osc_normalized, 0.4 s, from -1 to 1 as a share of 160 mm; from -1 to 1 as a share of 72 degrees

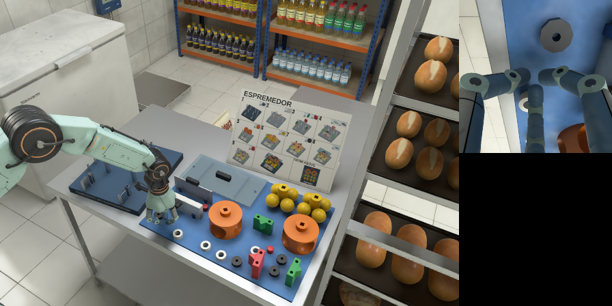R 412 -404 44, 0 0 -100, 62 -79 0, 10, tips 0 -15 144, 10 6 143, -10 6 143. Base. Camera -334 -710 1022, 75 9 -66, 13 -99 1

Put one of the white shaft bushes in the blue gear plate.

[-0.010, -0.009, 0.056, 0.000, 0.000, -0.007, 0.45, 0.000, -0.067, -0.003, 0.063, 0.033, -0.002, -0.063, 0.033, -0.002, 0.000, 0.000, 0.000]
